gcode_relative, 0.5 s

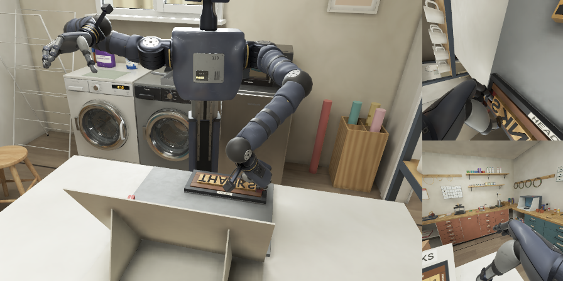R 442 -404 432, 74 21 -64, 51 -80 33, 96, tips 15 -12 123, 21 106 124, 4 106 125, -13 107 122, -28 104 102. L 485 131 49, -71 -7 -71, -27 -89 36, 24, tips 15 -20 124, 15 -74 125, 6 -44 74, -10 -40 66, -21 -39 59. Base. Camera 1309 -81 627, -89 8 -45, 7 100 3

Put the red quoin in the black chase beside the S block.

T2 G91 G1 X1.3 Y3.6 Z19.2 A0.0 B0.0 C0.0 S23.7
